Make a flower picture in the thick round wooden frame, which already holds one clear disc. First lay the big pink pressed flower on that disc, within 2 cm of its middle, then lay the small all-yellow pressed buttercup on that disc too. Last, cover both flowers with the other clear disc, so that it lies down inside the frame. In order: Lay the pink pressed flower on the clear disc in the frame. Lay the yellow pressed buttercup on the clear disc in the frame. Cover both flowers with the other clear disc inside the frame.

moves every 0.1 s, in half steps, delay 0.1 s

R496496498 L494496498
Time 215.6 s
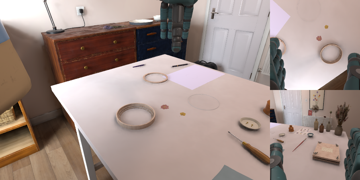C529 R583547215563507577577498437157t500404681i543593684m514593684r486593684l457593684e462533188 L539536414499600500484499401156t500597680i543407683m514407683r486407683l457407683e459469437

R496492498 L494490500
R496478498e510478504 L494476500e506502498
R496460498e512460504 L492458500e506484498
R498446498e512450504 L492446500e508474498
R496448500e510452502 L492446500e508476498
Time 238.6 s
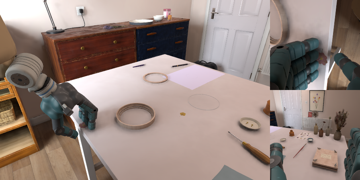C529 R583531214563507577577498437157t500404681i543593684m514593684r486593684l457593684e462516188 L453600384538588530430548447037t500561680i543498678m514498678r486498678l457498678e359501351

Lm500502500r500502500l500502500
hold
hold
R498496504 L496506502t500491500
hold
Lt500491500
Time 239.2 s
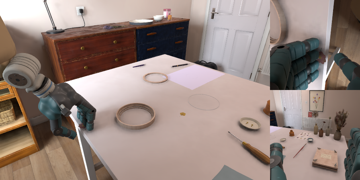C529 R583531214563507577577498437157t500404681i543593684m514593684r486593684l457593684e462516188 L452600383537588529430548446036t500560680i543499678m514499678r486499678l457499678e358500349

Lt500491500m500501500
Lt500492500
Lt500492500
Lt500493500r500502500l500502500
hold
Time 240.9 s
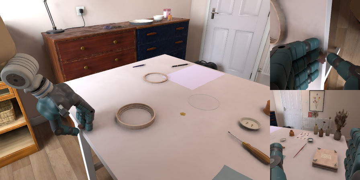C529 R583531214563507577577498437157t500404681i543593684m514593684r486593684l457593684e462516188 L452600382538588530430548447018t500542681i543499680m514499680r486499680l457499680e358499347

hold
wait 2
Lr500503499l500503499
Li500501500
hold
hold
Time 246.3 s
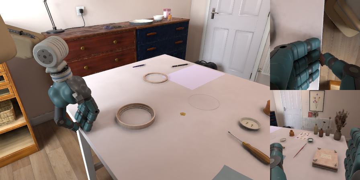C529 R583531215563507577577498437157t500404681i543593684m514593684r486593684l457593684e462516188 L451599382511599508422514439004t500530682i543500680m514500680r486500680l457500680e368503382

L498498502498500504500
L500496502496500504500
L500494502496500504500
L500494502
L500494502498500502500
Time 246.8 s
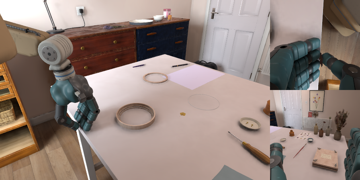C529 R583531215563507577577498437157t500404681i543593684m514593684r486593684l457593684e462516188 L451598382507600506421509439001t500528681i543501680m514501680r486501680l457501680e370503387

hold
hold
hold
hold
Lt500492498
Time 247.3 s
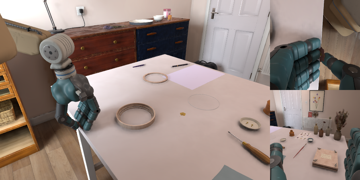C529 R583531215563507577577498437157t500404681i543593684m514593684r486593684l457593684e462516188 L452598382506600505421508439001t500528681i543501680m514501680r486501680l457501680e371502389

hold
Lt500492498
Lt500493498
Lt500493498
Lt500493498
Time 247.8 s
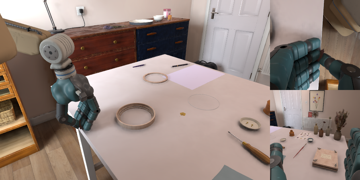C529 R583531215563507577577498437157t500404681i543593684m514593684r486593684l457593684e462516188 L452598382506600505421508439000t500520680i543501680m514501680r486501680l457501680e371502389

hold
hold
Lm500501500
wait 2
L502492502
L504484504502500498500
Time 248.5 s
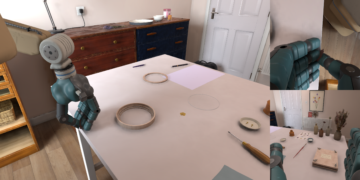C529 R583531215563507577577498437157t500404681i543593684m514593684r486593684l457593684e462516188 L451598382506600505421508439000t500519679i543501680m514501680r486501680l457501680e371502389

L508478510502500496500
L514474514504500494500
L522470518506500492500
L530468521508502488500
L542470523510502486500
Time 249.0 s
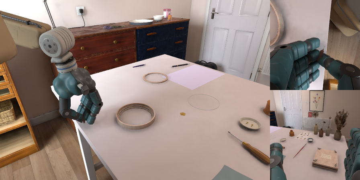C529 R583531215563507577577498437157t500404681i543593684m514593684r486593684l457593684e462516188 L455592385510599508422513439000t500519679i543501680m514501680r486501680l457501680e372499395

L552472523512502486500
L564476519512504484500
L570480515512506484500
L574482511510506486500
L574482511510506486500
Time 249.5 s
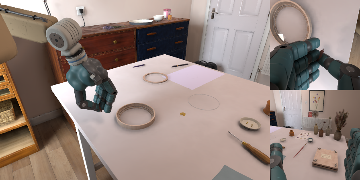C529 R583531215563507577577498437157t500404681i543593684m514593684r486593684l457593684e462516188 L471586391524596517423529444000t500519679i543501680m514501680r486501680l457501680e379501401

L570484513510506486500
L566484511510506486500
L556484509510506488500
L544488507508504490500
L532490505506502492500
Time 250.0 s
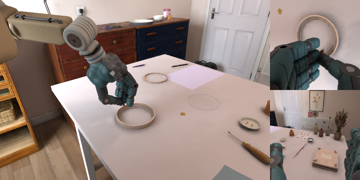C529 R583531215563507577577498437157t500404681i543593684m514593684r486593684l457593684e462516188 L491582394536591523424542451000t500519679i543501680m514501680r486501680l457501680e389509402

L524492502504502494500
L512494502
L502496500500500498500
hold
hold
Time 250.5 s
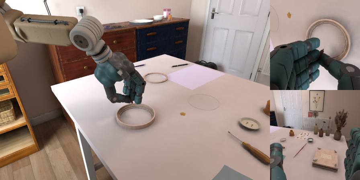C529 R583531215563507577577498437157t500404681i543593684m514593684r486593684l457593684e462516188 L497581395540588525425547453000t500519679i543501680m514501680r486501680l457501680e392511402

hold
hold
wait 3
L502508502498500502500
L506520504498500504500
L510534508496500506500
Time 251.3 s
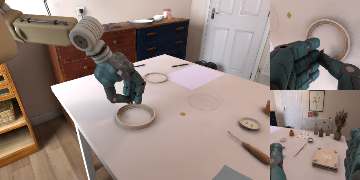C529 R583531215563507577577498437157t500404681i543593684m514593684r486593684l457593684e462516188 L497582395539589524425546453000t500519679i543501680m514501680r486501680l457501680e392511402

L512540510496500506500
L510538508496500506500
L504532504
L500524502
L498516500
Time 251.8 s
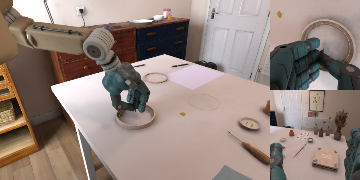C529 R583531215563507577577498437157t500404681i543593684m514593684r486593684l457593684e462516188 L500593397535591522423541452000t500519679i543501680m514501680r486501680l457501680e398516401

L498506500
hold
hold
hold
Lt500501500i500486505m500486505r500486505l500486505
Lt500501500
